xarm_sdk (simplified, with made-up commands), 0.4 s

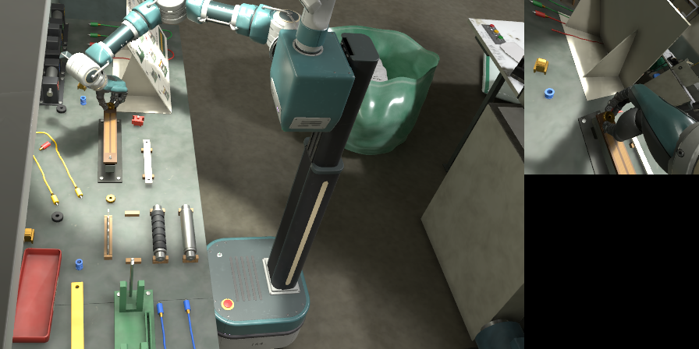R 544 -218 93, -1 -1 -100, -76 -65 1, 17, tips 15 31 124, 24 63 125, 6 64 125, -10 41 57, -22 41 52. Base. Camera 574 1259 1389, -25 -65 -72, -97 18 18
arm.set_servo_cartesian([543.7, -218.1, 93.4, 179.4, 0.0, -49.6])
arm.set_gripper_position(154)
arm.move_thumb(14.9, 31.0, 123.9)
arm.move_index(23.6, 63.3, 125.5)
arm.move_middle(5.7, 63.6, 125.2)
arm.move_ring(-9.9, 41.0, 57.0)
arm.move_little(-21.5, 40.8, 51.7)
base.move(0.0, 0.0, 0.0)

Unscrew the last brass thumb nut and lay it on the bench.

arm.set_servo_cartesian([545.3, -219.2, 94.1, 179.5, 0.4, 2.0])
arm.set_gripper_position(25)
arm.move_thumb(17.0, 46.8, 118.9)
arm.move_index(22.3, 53.1, 122.2)
arm.move_middle(6.0, 54.9, 121.8)
arm.move_ring(-10.1, 42.2, 55.9)
arm.move_little(-21.6, 41.9, 50.6)
base.move(0.1, -0.1, 0.0)
